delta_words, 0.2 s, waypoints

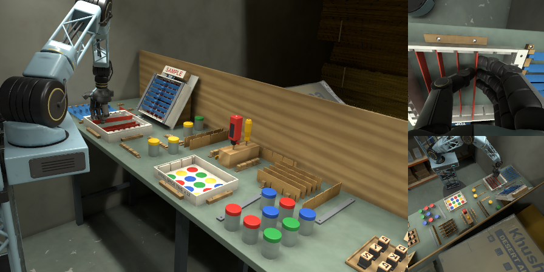R -511 612 1715, -7 100 5, -65 -8 76, 0, tips 0 -12 176, 30 9 178, 0 9 178, -30 9 178. Base. Camera 672, 2 37 93, 100 -6 0

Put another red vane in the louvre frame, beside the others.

R down 18 near 1 tipaway 1 tipright 1t500513494i500493497m500494498r500492497 B500500500
